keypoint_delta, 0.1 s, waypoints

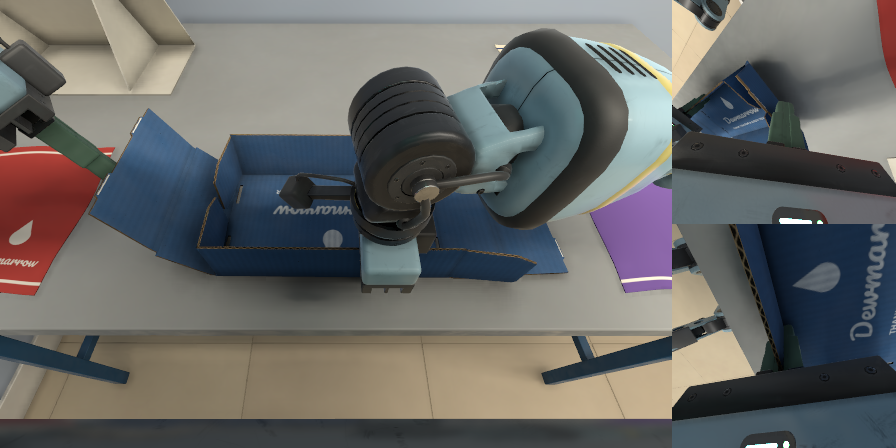R 47 349 163, 0 100 1, 0 -1 100, 2. L -248 243 235, 35 94 1, -63 23 74, 0. Base. Head 0 56. Camera 364, 0 83 56, 100 0 0

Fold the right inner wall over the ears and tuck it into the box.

R502503500497499503497500494 L533483500470508500483508500 B500500500 E500498
